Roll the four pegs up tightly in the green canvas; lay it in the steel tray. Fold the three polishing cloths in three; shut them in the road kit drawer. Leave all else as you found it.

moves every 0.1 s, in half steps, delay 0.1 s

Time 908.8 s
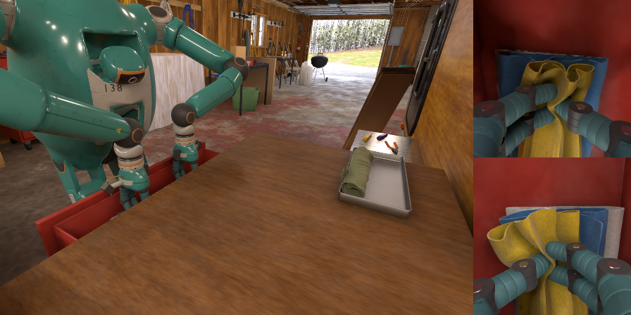C524 R436607392500600500413500549000t500490644i512502645m488502644e403511337 L460608438500600501587500450000t500510644i512497645m488496644e499522494

hold
L500504500
hold
R499502498
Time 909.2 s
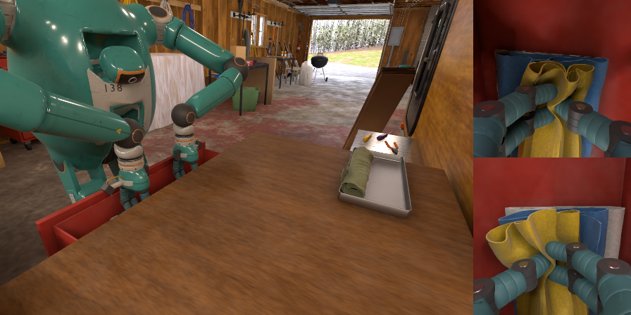C524 R436607392500600500413500549000t500490644i512502645m488502644e403512337 L460608438500600501587500450000t500510644i512497645m488496644e499522495

R499504498
hold
R500502500
hold
L501504502
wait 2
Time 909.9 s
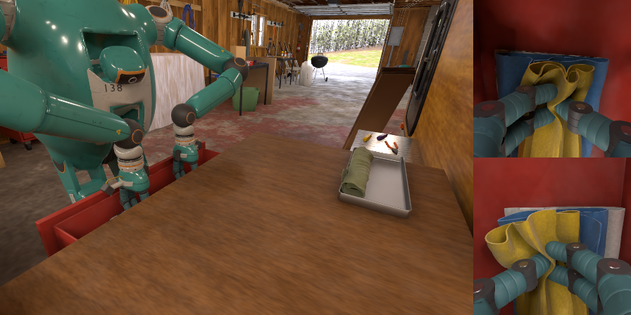C524 R436608392500600500413500549000t500490644i512502645m488502644e403512337 L460609438500600501587500450000t500510644i512497645m488496644e499522495

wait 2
Rt500522487i500482490m500486492 Lt500478487i500517490m500515492
Rt500510494i500495496m500498498 Lt500490494i500504496m500503497
Rt500492500i500514500m500515502 Lt500508500i500486501m500486502
Rt500483502i500522501m500523503 Lt500518502i500477502m500478503
R500502500t500480503i500525502m500524503 L500502500t500520502i500476502m500478502
Rt500483502 Lt500517502i500479501m500482501
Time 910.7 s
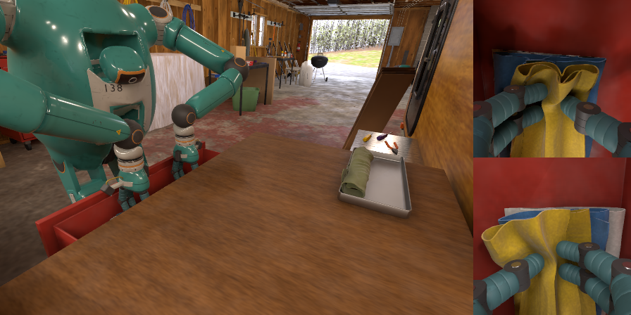C524 R436608392500600500413500549011t500484643i512512645m488513645e403512337 L460609438500600501587500450013t500516644i512488645m488485646e499522495

Rt500489501i500511501m500510501 Lt500512501i500483501m500487500
Rt500493500i500507500m500507500 Lt500509501i500487501m500491500
R500502500t500501500i500501500m500501500 Lt500501501i500498501m500499500
Rt500511498i500492499m500492499 Lt500491498i500509499m500509499
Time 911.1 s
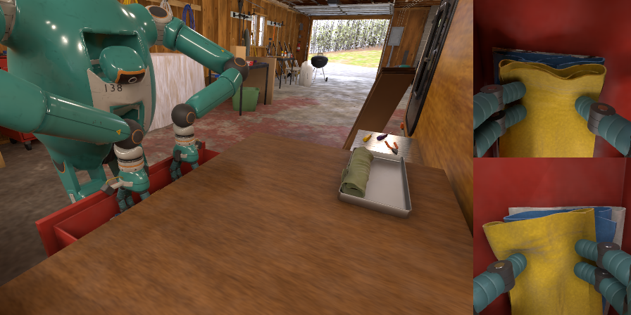C524 R436608392500600500413500549044t500468645i512529646m488528646e403512337 L460609438500600501587500450044t500530645i512468646m488469646e499522495

R500502500t500521494i500484496m500484496 L500502500t500481495i500518497m500517497
Rt500527490i500478494m500479494 Lt500474490i500523494m500522494
Rt500518494i500485496m500485496 L502500499t500483494i500516496m500515496
R500502500t500505500i500494500m500494500 Lt500495500i500507500m500506500
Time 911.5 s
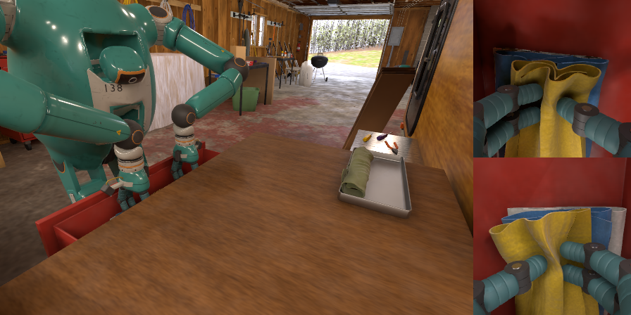C524 R436608392499600500413500549011t500487640i512515643m488514643e403512337 L460609438500600501587500450012t500512640i512484643m488483643e499522495

Rt500497504i500500502m500500502 L500500500t500503504i500500502m500501502
R500502500t500495504i500502502m500501502 L500502500t500505504i500498502m500500502
Rt500495503i500502502m500502502 Lt500504503i500498502
R500502500i500502502 Lt500503502
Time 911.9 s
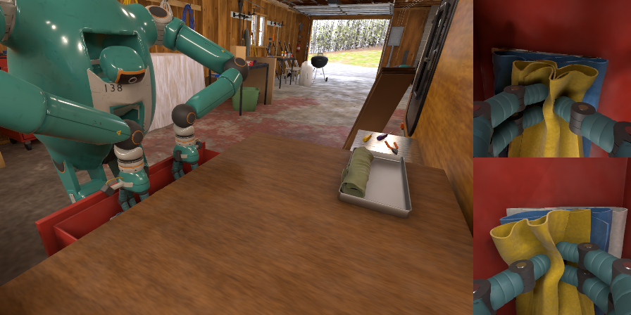C524 R436608392500600500413500549004t500489642i512511644m488510644e403512337 L461609438500600501587500450007t500511642i512488644m488486645e499522495

Rt500497502i500502502 Lt500503502i500498502m500499501
Rt500497502i500502501m500502501
Rt500497502
Ri500502501 Lt500502501
Rm500502501
Ri500502501
hold
Rt500497501i500502501 L500502500t500502501i500498501m500499501
hold
L500500500
R500500500
L500500500
R502500499i500502501 L500498500
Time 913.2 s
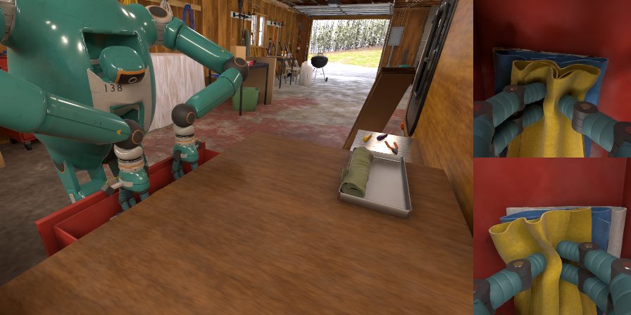C524 R436608392500600500413500549009t500486644i512512645m488512645e403512337 L460609438500600501587500450012t500514645i512487646m488485646e499522495

R502498499
L502498499
Rm500501501
R500500500
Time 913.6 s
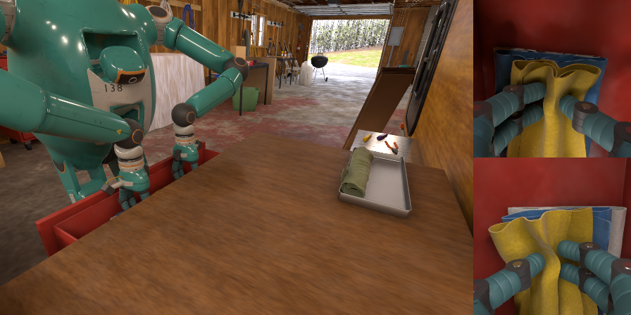C524 R436608392500600500413500549011t500485645i512513646m488513646e403512337 L460608438500600501587500450013t500515645i512486646m488485647e499522495

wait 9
R500498500t500498501i500502500m500502500 L498498501t500502500i500498500m500499500
R500496500t500493501i500507501m500507500 L500496500t500507500i500493500m500494500
R500496500t500488501i500513501m500513501 L500496500t500512500i500487500m500489500
R500496500t500488500i500513500m500513500 L500496500t500513500i500487500m500488500
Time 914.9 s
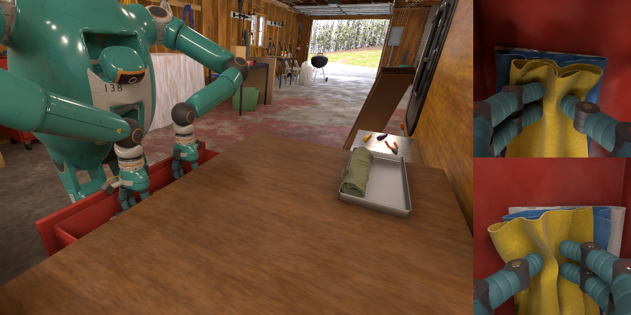C524 R436607392500600500413500549016t500482645i512515646m488515646e403511337 L460608438500600501587500450017t500518645i512484646m488483647e499522495

R500496500 L500496500
hold
hold
Rm500501500 L500500500
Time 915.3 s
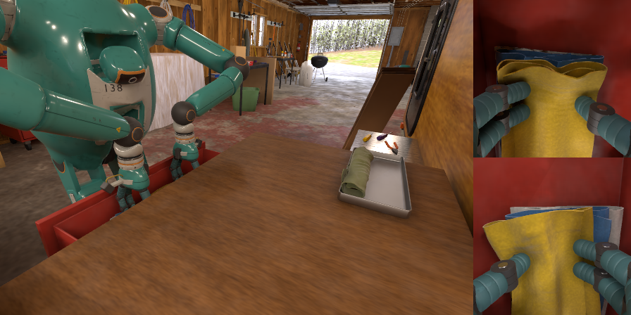C524 R436606392500600500413500549039t500471645i512527646m488527647e403511337 L460607438500600501587500450040t500529645i512473646m488472647e499521495

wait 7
R500486500 L500488500
R500470500t500501500m500499500 L500474500
R500460500502502499500m500500501 L502464499498500501500t500496500i500503500m500504500
R500456500m500500501 L500460500t500492499i500507499m500507499
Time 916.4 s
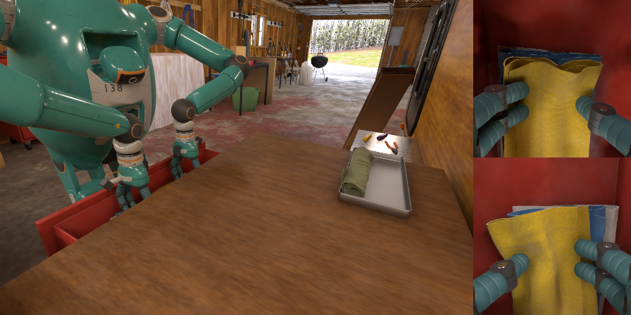C524 R436603392500600500413500549041t500471645i512528646m488528647e403509336 L461604438500600501587500450042t500530645i512471646m488471647e500520495

R499454498m500501500 L500456500t500488497i500509498m500510498
R500454500m500500499 L502454499t500502500i500498500m500498500
R500454500 L502454499500498500500t500506502i500495501
R502454499 L500454500t500507502e510468497
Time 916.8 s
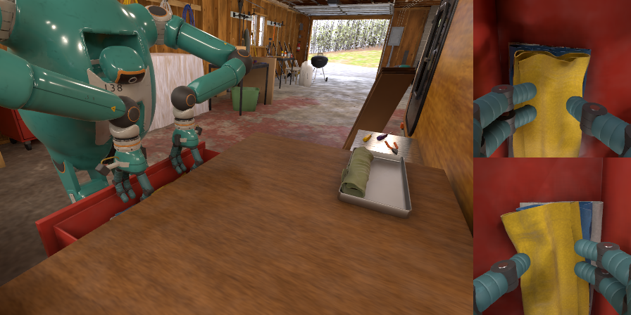C524 R436593392500600500413500550040t500471645i512528646m488528647e402502334 L461594437500600500587500450027t500522643i512478645m488478646e502515496

R500464497 L500462500
R499474498 L501474502
R500486500 L501486502
hold
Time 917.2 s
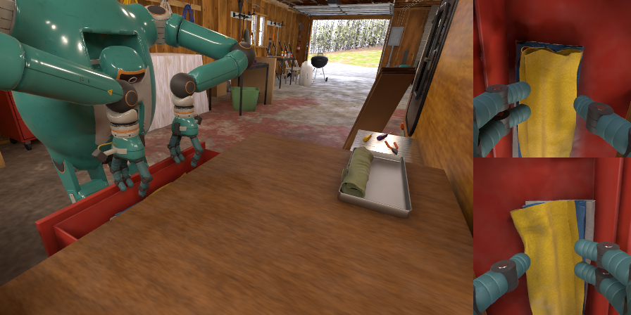C524 R436586392500600500413500550040t500471645i512528646m488528646e401497333 L461587437500600500587500451039t500529645i512473646m488473646e504510496

hold
R500500500500498500500
hold
hold
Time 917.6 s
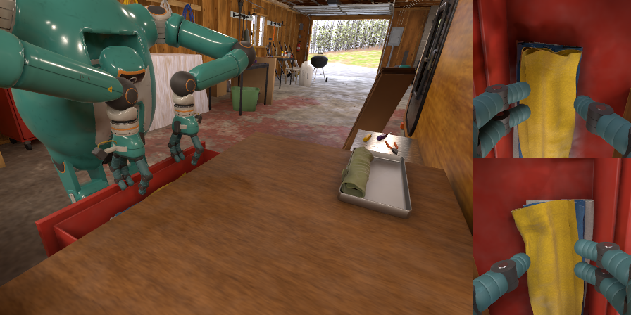C524 R436584392500600500413500550040t500471645i512528646m488528646e402496332 L461586438500600500587500451039t500529645i512472646m488473646e504509496

R500488500496500495500t500504500i500496500m500496500 L504478502t500504500i500496500m500495500
R501476502493500490500t500509500i500491500m500491500 L508454507
R502474503493500488500t500512500i500488500m500489500 L514444512t500512500i500488500m500488500
R502478503494502489500t500511500i500488500m500489500 L521448517t500513500i500487500m500488500
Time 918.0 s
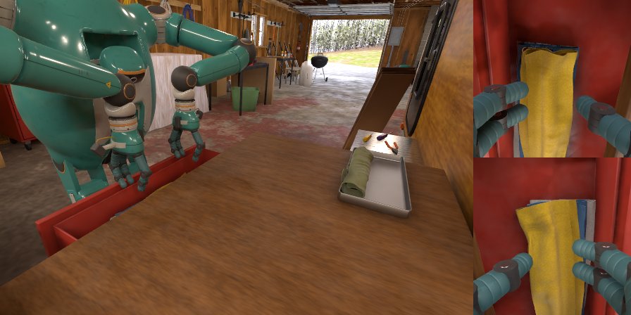C524 R436583392503600498413503549036t500473645i512526646m488526646e402495332 L462582438500600500587500451043t500531645i512471646m488470646e505506497

R502482503494502489500t500506498i500495499m500495499 L527452522
R502488503494500492500t500502500i500498500m500498500 L537456529m500495500
R501490504495498494500t500505499i500496499m500496499 L547460535
R499492506495500494500t500514494i500488496m500489496 L551464537
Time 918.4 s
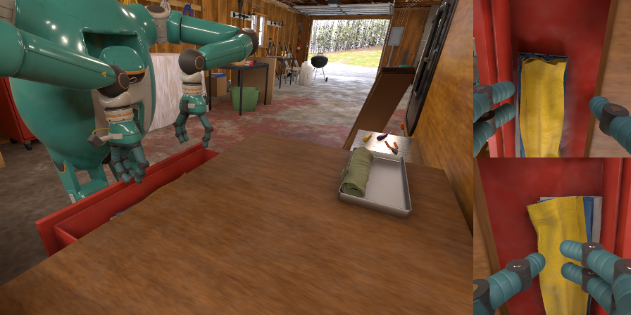C524 R437578393511599493414513549013t500485644i512515646m488516646e402494332 L468570443500600500587500451068t500544645i512458646m488458647e507497505

R498494504495500494500t500501500i500499500m500499500 L551468537e498456560
R498494504496500495500t500506497i500494498m500494498 L548472536
R500496503496500495500t500493504i500505503m500504503 L539478531
R500498503t500494503i500504502m500503502 L529486521
